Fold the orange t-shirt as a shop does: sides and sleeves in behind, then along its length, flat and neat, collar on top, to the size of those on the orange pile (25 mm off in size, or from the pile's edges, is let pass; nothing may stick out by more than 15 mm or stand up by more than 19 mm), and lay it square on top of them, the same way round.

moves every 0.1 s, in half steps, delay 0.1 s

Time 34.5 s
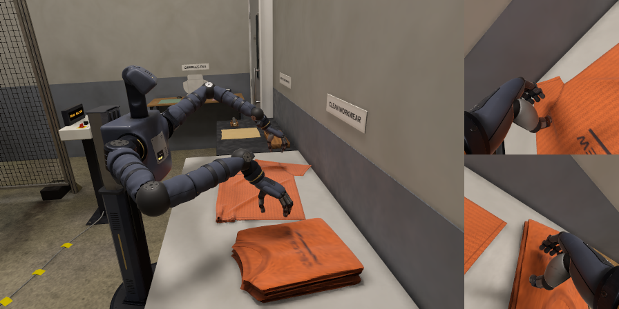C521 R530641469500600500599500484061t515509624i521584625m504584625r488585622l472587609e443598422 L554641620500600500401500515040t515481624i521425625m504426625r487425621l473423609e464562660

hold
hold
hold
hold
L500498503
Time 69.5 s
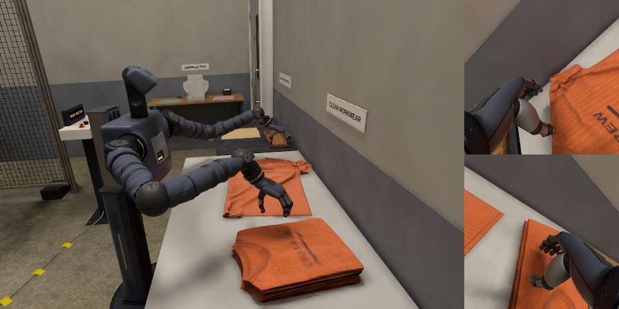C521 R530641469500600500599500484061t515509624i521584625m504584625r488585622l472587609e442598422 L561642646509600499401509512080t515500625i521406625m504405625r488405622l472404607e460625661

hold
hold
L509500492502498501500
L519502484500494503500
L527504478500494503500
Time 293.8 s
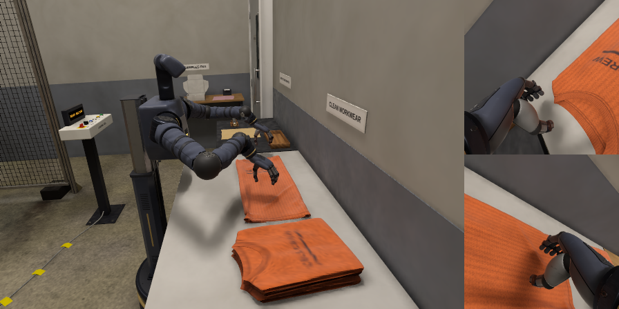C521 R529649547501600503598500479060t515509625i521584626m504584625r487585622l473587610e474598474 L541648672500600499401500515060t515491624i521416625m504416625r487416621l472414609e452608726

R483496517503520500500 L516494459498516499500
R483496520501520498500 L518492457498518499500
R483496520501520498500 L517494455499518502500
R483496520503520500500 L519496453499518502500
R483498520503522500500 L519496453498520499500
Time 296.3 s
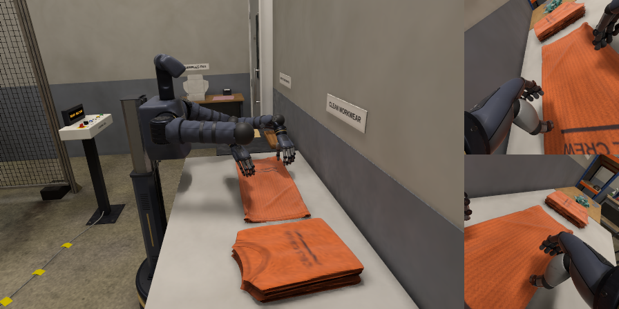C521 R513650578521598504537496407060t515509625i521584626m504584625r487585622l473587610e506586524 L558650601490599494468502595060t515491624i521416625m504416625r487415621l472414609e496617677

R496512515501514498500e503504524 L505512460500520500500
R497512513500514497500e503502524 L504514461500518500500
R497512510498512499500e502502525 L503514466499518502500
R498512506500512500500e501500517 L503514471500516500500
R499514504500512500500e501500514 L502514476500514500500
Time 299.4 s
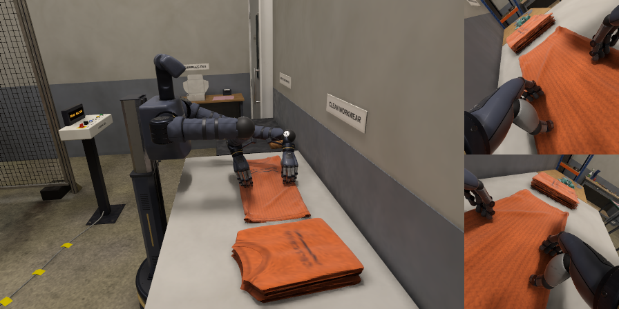C521 R513666579522597499512496401060t515509625i521584626m504584625r487585622l473587610e507585538 L558666582487599498499502600060t515491624i521416625m504416625r487416621l472414609e501616649

R500506500 L500506500
R499504502 L500504500
hold
R500502500 L499502502
Rr500500499
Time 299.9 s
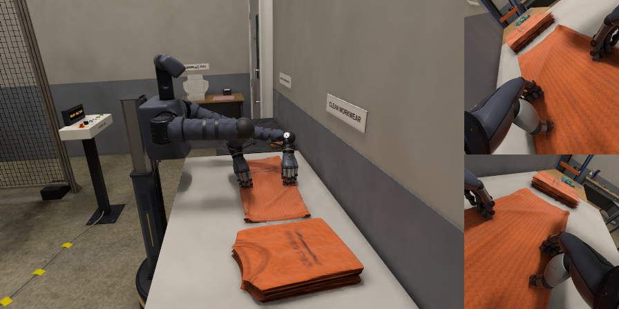C521 R513667580522597499512496401060t515509625i521584626m504584625r487585622l473587610e507586538 L558667582487599497499502600060t515491624i521416625m504416625r487416621l472414609e500616649

hold
Rm500501500
Rt499500500
hold
L500502500
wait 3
R500502500 L500502500t501500500
R500504500m501500500 L500504500m500499500
hold
R500504500 L500506500
R503506500t499500499r500500501
hold
Rm500501500 Lt500500501m500500501
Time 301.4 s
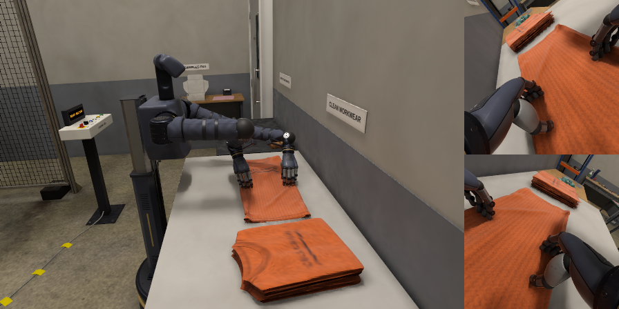C521 R513668580523597499512496401060t515509624i521584626m505584625r487585621l473587610e507586538 L558668582488599498499502600060t515491624i521416625m504416625r487415621l472414609e500617648

L500506500500500500500
hold
Rt499500501m499500501r501499500
R500504500501500498500 Lt500501500i500501500m500501500r500502500l500502500
Lt500496499i500503500m500502499r500506500l500506500
Lt501492499i500505500m500503499
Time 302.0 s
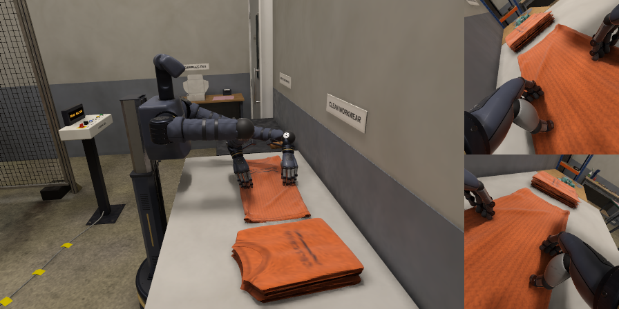C521 R513668580523597499511496401060t515509624i521584626m504584625r488585622l473587610e507586538 L557668582488599498499502600059t515491625i521416625m504416626r487416621l472415609e500617648

Rt500503500i500497500m500497500r500497500l500498500 Lt501487499i500507500m500504500r500505500l500504500
Rt500504500i500496500m500495500r500495500l500496500 Lt501477497i500513499m500508500r500504500l500503500
R501506498t500504500i500496500 Lt502471494i499517498m500511499r500505500l500505500
Rt500504500i500495500m500495500r499495500l500497500 Lt502474493i499516497m500512498r500507500l500507500
R502506501t500504500i500495500m500495500r499495500l500497500 Lt501481494i500514497m500513498r500510500l500509500
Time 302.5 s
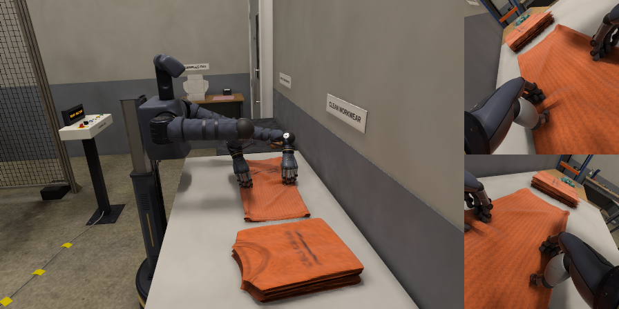C521 R513668579523597499511496401054t515512625i521581626m504581625r488581622l473583610e507586538 L557668582488599498500502600021t517465621i520433624m504426624r487425621l472423609e500617649

Rt500504500i500495500m500495500r500495500l500497500 Li500510497m500511498r500510500l500509500
Rt500504500i500494500m500495500r500495500l500497500 L500504503t500491497i500509498m500510499r500508500l501508500
Rt499504500i500494500m500495500r500495500l500497500 L500506503t500490497i500510498m500508499r500506500l501506500
Rt499505500i500494500m500495500r500495500l500497500 Lt500489496m500507499r500505500l500505500
Rt499505500i500494500m500495500r500495500l500497500 Lt500488495i500511497m500507499r500505500l500505500
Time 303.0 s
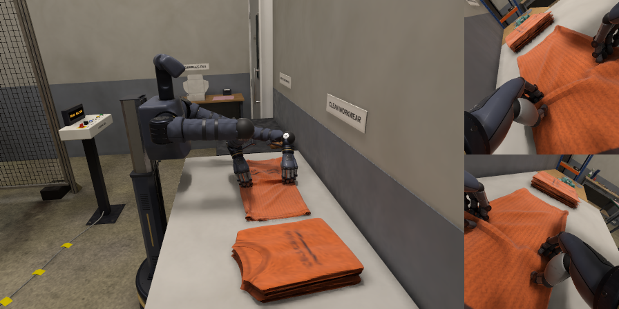C521 R513668580523597499511496401042t515516625i521572626m504574625r488575622l473578610e507586538 L557668582488599497500503600004t518458620i521440624m504437623r487437621l473435609e500617649

Rt500505500i500494500m500496500r500495500l500497500 L502508501t500487494i499512496m500507498r500505500l500504500
Rt500505500i500494500m500496501r500495500l500497500 Lt500486494i499513496m501507498r500505500l500503500
Rt500506500i500494500m500496501r500495500l500497500 Lt500485494m501507499l500502500
Rt499506500i500494500m500496501r500495500l500496500 Li500514496l500502500
R502508501t499506500i500494500m500495500r500495500 Lt500484493i500514495m500507498r501503500l500502500
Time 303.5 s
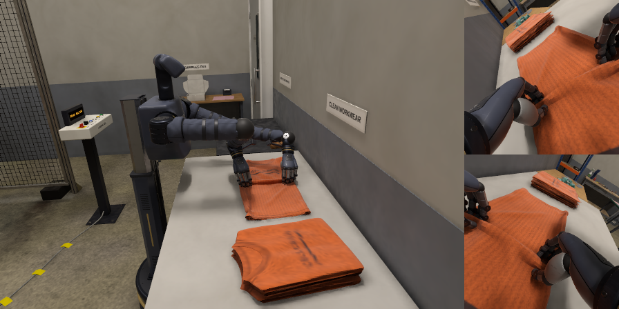C521 R513668580523597499511496401028t516522625i521563626m504568625r488569622l473573610e507586538 L557668582488599497500503600002t518458620i520440625m504441624r487442622l472441609e500617648

Rt499506500i500493500m500495500r500495500l500496500 L500508503t501483493i500515495m500508498r501504500l500503500
Rt500507499i500493499m499495500r500495500l500495500 Li500515494
R500506500t500507499i500493499m499495500r500496500l500495500 Lt501482492i500516494
Rt500507499i500493499m500495500r500496500l500495500 L500510503t500481492i499516494m500508497r500503499l500501500
Rm500495501r500496500l500494500 Ll500501500
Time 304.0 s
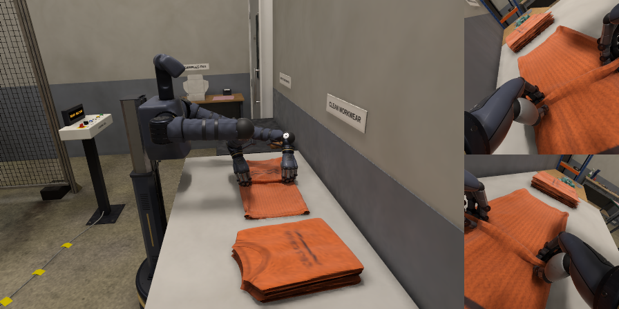C521 R513668579523597499512496401014t516529625i521554626m504561625r488562621l473566610e507586538 L557668582488599497500503600001t518458621i522441625m504442625r488445622l472444609e500617649

R502506501t499505500i500494499m500495500r500496500l500494500 Lm500508497
Rt499506500i500495499m499500500r500496500l500494500 Lt500480491i499517494m500509497r500502500l500502500
Rt499507500m500501500r500496500l500494500
Rt500508498i500495499m500498500r500491500l500490500 Lt501480491m501509497r500503500
Rt501520494i499489496m501493499r500490500l500491500 Li500518493
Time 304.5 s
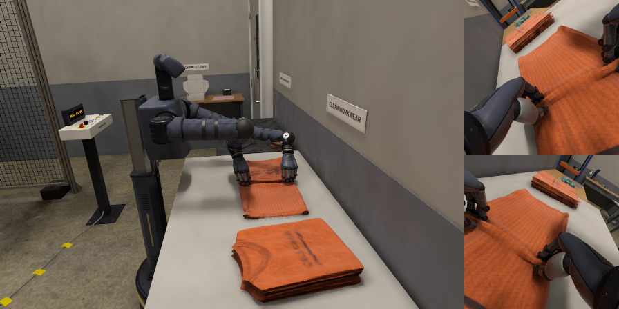C521 R513668579523597499512496401009t516531626i521551626m504558625r488557622l472558610e507586538 L557668582488599497500503600001t517458622i520441626m503443625r487446622l472446609e500617649

Rt502530488i498483493m501490497 L502510504t501479490l500501500
Rt502532485i497481491r500496498 Lm500509496
R502506501t502532485i497481491m500494497r501496498 Lr500502499
Rt502532486
Rr500498499
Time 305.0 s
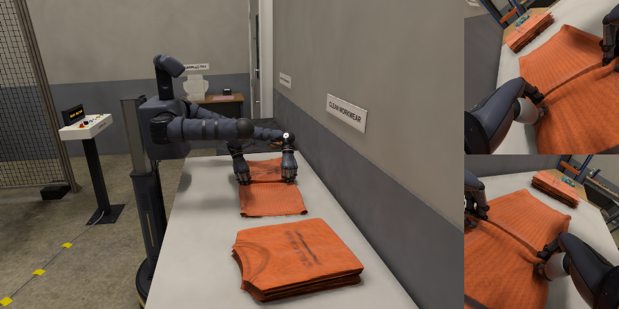C521 R513668580523597499512496401002t517534625i522551626m504552624r488548621l472549610e507586538 L557668582488599497500503600001t517458622i519441626m503443625r487447622l472447609e500617649

R503506500 L503508503
hold
hold
L500510503
R501508498
hold
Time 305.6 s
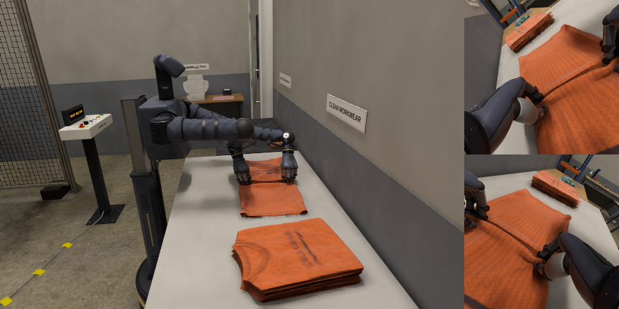C521 R513668580523597499511496401002t517534625i523551626m504552624r488547620l472549610e507586538 L557668582488599497500503600001t517458622i519441626m503443625r487448622l472447609e500617649

R502506501
L502508501
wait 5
L500510503
hold
hold
L503508503
hold
R501506498 L500510503
hold
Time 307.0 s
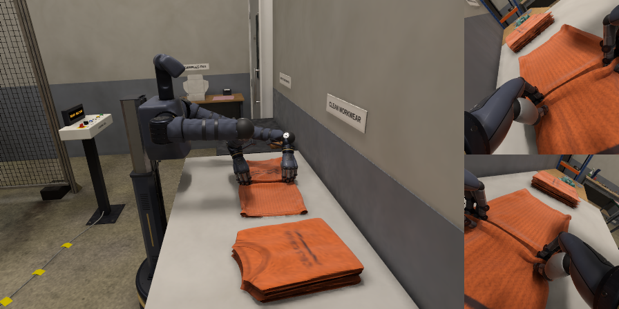C521 R513668580523597499511496401002t517534625i523551626m504552624r488547620l472549610e507586538 L557668582488599497500503600001t517458622i519441626m503443625r487448622l472447609e500617648

hold
hold
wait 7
R500496503 L502500507
R499486507500502500500 L502490510
R499478510 L502480513
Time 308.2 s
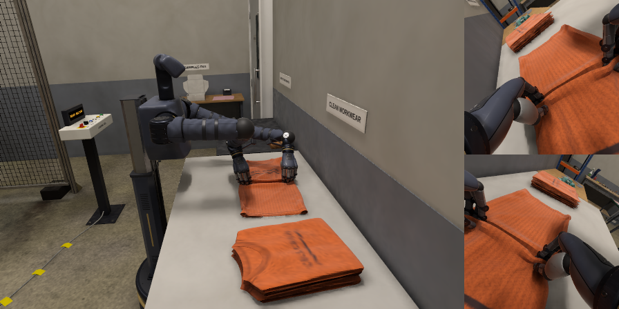C521 R513667580523597499511496401002t517534625i523551626m504552624r488547620l472549610e507586538 L557667583488599498500502600001t517458622i519441626m503443625r487448622l472447609e500617649

R498472512499500502500 L502472513t501478490i501518493
R497470513 L501468514
R497470516 L500468518
R498470521e499470520 L500468521i498518493m502510496r500502500l501501500
R498468524e497458531 L499468523
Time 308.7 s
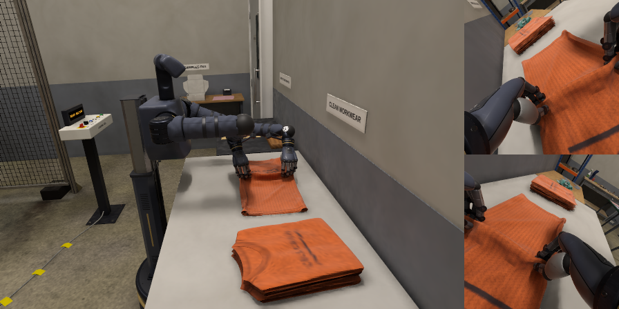C521 R512659584522597498511496401002t517534625i523551626m504552624r488547620l472549610e508582540 L558660587488599498499502600001t518459622i523442626m503443625r487448622l472447609e501615654

R497466529 L497466529499500502500t500477489i497518493m501510496
R497466531e499492517 L497464531r501502499l500501500
R497466534e500514516 L498466533
R499466536e500520516 L500464534498500499500i498519492
R497466537498500499500e499516520 L499464536t501476489r500502500
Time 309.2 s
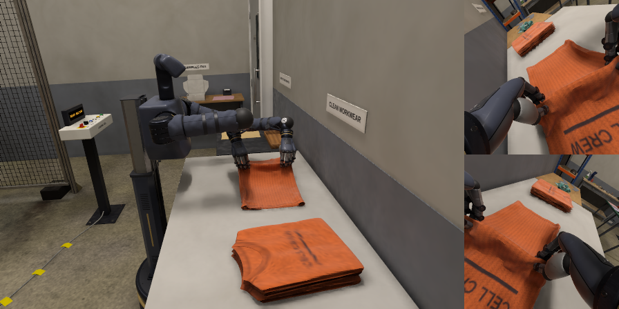C521 R512649592522597498511496401002t517534625i523551626m504552624r488547620l472549610e507577546 L557650595488599497499503600001t518459622i521442626m504444626r488449622l473449609e501613662

R496464539e496498533 L496464539499500502500
R496462539e493474536 L498460540t501476489m501510496
R497462537e491464539 L497460537
R497462534e489460535 L497462534m501510495
R498458533500498500500e488462529 L498460533t501475488l500501500
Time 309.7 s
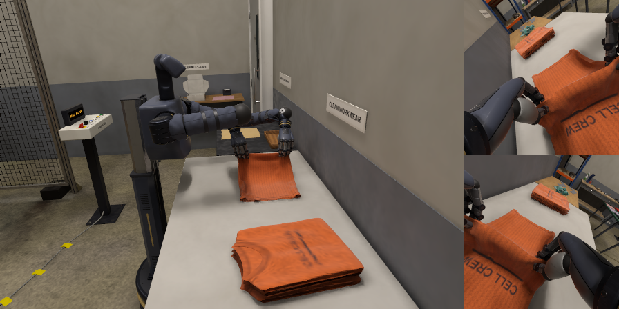C521 R511639603523597497511495401002t517534625i523551626m504552624r488547620l472549610e506574555 L557639606488599496499504600001t518459623i520442626m504444626r487450622l473449609e500611670

R498458530e488466527 L498458530500498500500
R498458527500498500500e487464525 L498458530
R496460526e486464522 L495458530500498500500
R496460523500496500500e485464521 L495458530500496500500
R496460523500494500500e485464518 L495460527500496500500
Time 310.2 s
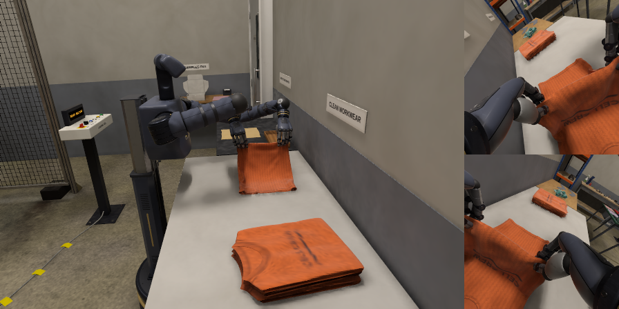C521 R511628611523597498512495401002t517534625i523551626m504552624r488547620l472549610e502564562 L556628614488599495497504600001t518459623i520442626m504444626r487450622l472450609e500606677

R496460520500496500500e486468514 L495462527500496500500
R494462519500496500500e486470514 L496462526500496500500
R496464517500494500500e484470513 L495462525502496501500
R497466516e485472511 L493464523502494501500
R496468515500496500500e487476510 L495468522500494500500
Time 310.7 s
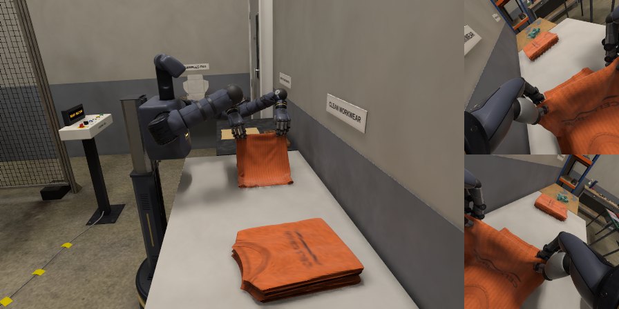C521 R510617616523597498517494402002t517534625i523551626m504552624r488547620l472549610e498555567 L555617622488599495493504600001t518459623i520442626m504444626r487450622l472450609e499602682

R497470513500496500500e485474508 L496470520
R498474512500496500500e486478507 L496474517500496500500
R498476509500496500500e490484505 L498476514
R496480507500496500500e492486504 L498480512500498500500
R499488504e493490502 L498488506
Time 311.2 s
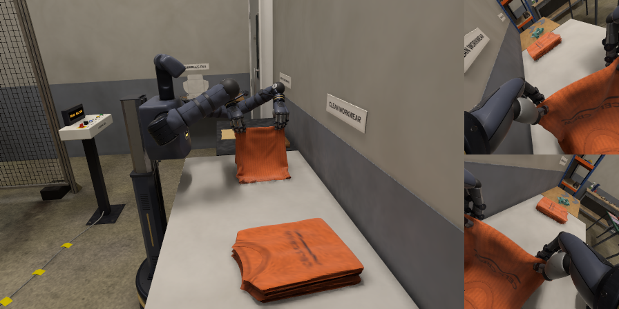C521 R509610620523597499521494402002t517534625i523551626m504552624r488547620l472549610e494549569 L554610627488599495489504599001t517459623i520442626m504444626r487450622l472450609e498599686

L499496502
hold
hold
hold
hold
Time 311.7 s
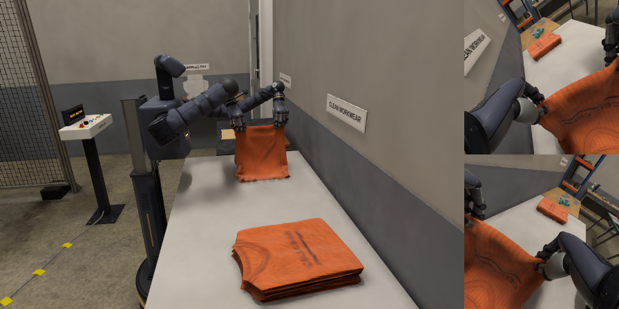C521 R509609620523597499521494402002t517534625i523551626m504552624r488547620l472549610e493548569 L554609627488599495489504599001t517459623i520442626m504444626r487450622l472450609e498598686

hold
L498498499
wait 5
R498494499e501494498 L500494500e497492503
R498484499e501484498 L500486500e497482503
R498474499e500472500 L498474499e499474502
R500464500e500464500 L498464499e500466500
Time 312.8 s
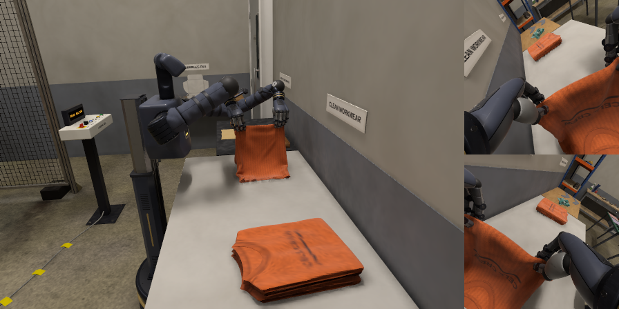C521 R509607620523597499521494402002t517534625i523551626m504552624r488547620l472549610e493546569 L554607627488599495489504599001t517459623i520442626m504444626r487450622l472450609e498596687

R500454500e498458499 L500452500e500456500
R497448500e498456499 L500448500e501454498
R497450500e498456499 L498452499e501456498
R500458500e498458499 L498456499e500458500
R500464500e500462500 L500462500500498500500e499462502
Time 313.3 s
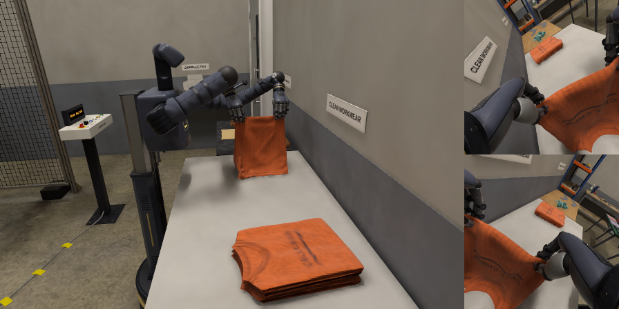C521 R509595620523597499521494402002t517534625i523551626m504552624r488547620l472549610e493535569 L554595627488599495489504599001t517459623i520442626m504444626r487450622l472450609e499584686

R500462500e501462498 L500462500e500462500
R500458500e501458498 L500458500e500460500
R498458499e500456500 L498456499e500458500
R498458499e500456500 L498458499e500458500
R498454499e500456500 L500456500e500456500
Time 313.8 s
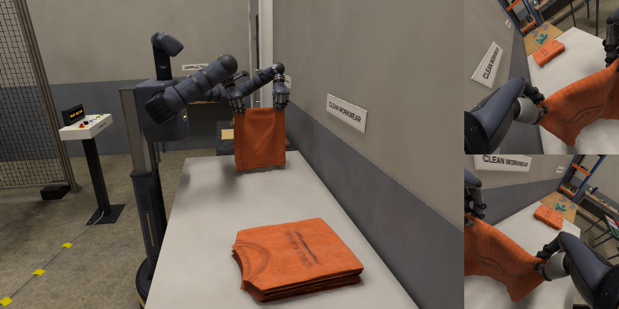C521 R509584620523597499521494402002t517534625i523551626m504552624r488547620l472549610e493523569 L554583627488599494488504599001t517459623i520442626m504444626r487450622l472450609e498573686

R500456500e500458500 L500456500e500456500
R500460500e500460500 L500460500e500458500
R500460500e500460500 L500460500e500460500
R498460499e500460500 L500458500e500460500
R497460500e500460500 L498460499e500460500
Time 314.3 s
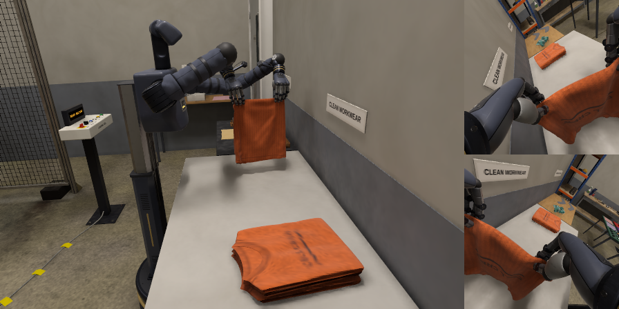C521 R509572620523597499521494402002t517534625i523551626m504552624r488547620l472549610e493512569 L554572627488599495488504599001t517459623i520442626m504444626r487450622l472450609e498561687

R499460502e500458500 L498460499e500460500
R500464500e500460500 L498464499e499460502
R498472499e503466500 L500472500e499468502
R498484499e503480500 L500484500e499482502
hold
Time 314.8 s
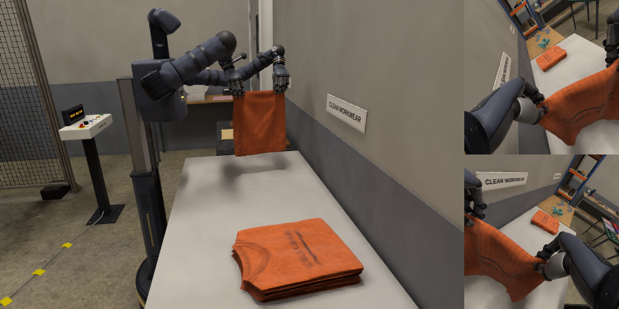C521 R509562620523597499521494402002t517534625i523551626m504552624r488547620l472549610e493501569 L554562627488599495488504599001t517459623i520442626m504444626r487450622l472450609e498551687

hold
hold
hold
hold
hold
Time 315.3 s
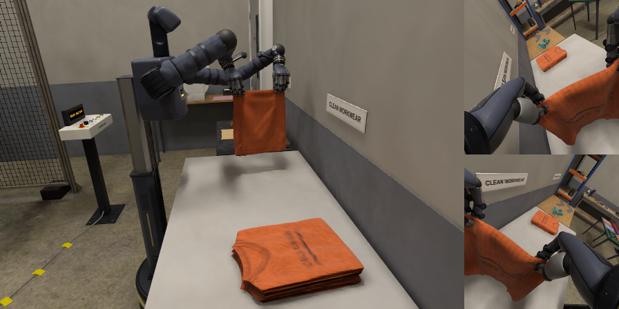C521 R509562620523597499521494402002t517534625i523551626m504552624r488547620l472549610e493500569 L554562627488599494488504599001t517459623i520442626m504444626r487450622l472450609e498550687

R500498500
hold
hold
hold
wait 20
R501498490503496500500 L498498499500498500500
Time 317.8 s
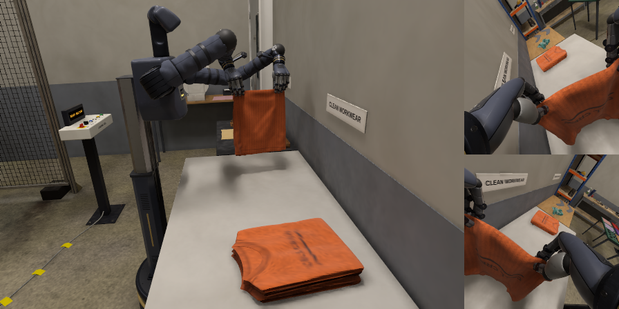C521 R509562620523597499521494402002t517534625i523551626m504552624r488547620l472549610e493500569 L554561627488599494488504599001t517459623i520442626m504444626r487450622l472450609e498550687

R501498480503492500500 L498498499497494500500
R501498474500488500500 L497498497497488500500
R502498473500486500500 L497498495500486500500
R503496471500484500500 L495498496500486500500
R503496469500484500500 L495500496500484500500
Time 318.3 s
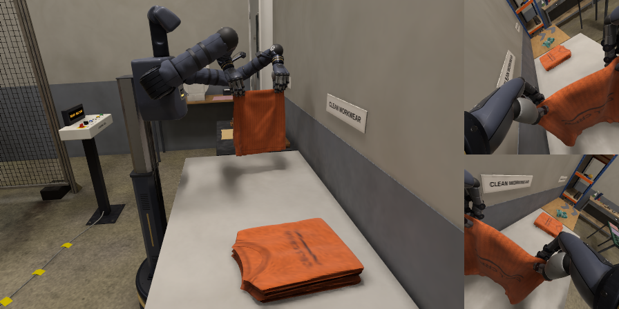C521 R509562615523597502530495405002t517534625i523551626m504552624r488547620l472549610e495498563 L553561626489599493481505598001t517459623i520442626m504444626r487450622l472450609e497551689

R503498466500482500500 L495498493500482500500
R504498464499480502500 L495498493500480500500
R505498463499480502500 L494498492500480500500
R505498463500480500500 L492498491500480500500
R506498458500480500500e493478447 L489498491499478502500
